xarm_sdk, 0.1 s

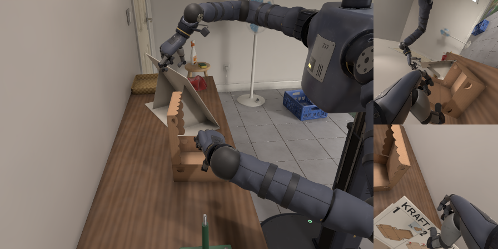R 577 -247 272, 5 -23 -97, 84 54 -8, 28, tips 15 17 107, 16 77 107, 7 44 72, -10 40 62, -22 39 56. L 472 148 141, 38 -49 -78, 19 87 -45, 29, tips 16 -17 107, 16 -78 107, 6 -44 75, -10 -40 66, -21 -39 60. Base. Camera 498 826 636, 3 -87 -50, -100 -1 -5
right.set_servo_cartesian([577.5, -247.1, 271.9, -175.2, 12.5, 123.5])
right.set_gripper_position(249)
right.move_thumb(15.4, 17.1, 107.1)
right.move_index(16.0, 76.9, 107.5)
right.move_middle(6.7, 43.6, 72.4)
right.move_ring(-9.8, 40.3, 61.8)
right.move_little(-21.8, 39.0, 55.6)
left.set_servo_cartesian([471.9, 147.6, 141.5, -149.9, 25.0, -178.4])
left.set_gripper_position(255)
left.move_thumb(16.0, -16.8, 106.6)
left.move_index(16.0, -77.5, 107.2)
left.move_middle(6.0, -43.5, 74.7)
left.move_ring(-9.9, -39.9, 65.6)
left.move_little(-21.4, -39.3, 60.0)
base.move(0.0, 0.0, 0.0)

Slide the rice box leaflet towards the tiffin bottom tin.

right.set_servo_cartesian([574.2, -242.6, 284.9, -181.8, 12.3, 123.6])
right.set_gripper_position(252)
right.move_thumb(15.3, 16.9, 106.8)
right.move_index(15.6, 77.2, 107.5)
right.move_middle(6.7, 43.6, 73.9)
right.move_ring(-9.8, 40.3, 63.3)
right.move_little(-21.8, 40.1, 58.2)
left.set_gripper_position(253)
left.move_thumb(15.9, -16.9, 106.9)
left.move_index(16.0, -77.3, 107.3)
left.move_middle(6.0, -43.1, 74.4)
left.move_ring(-10.0, -39.8, 66.3)
left.move_little(-20.8, -39.4, 59.7)
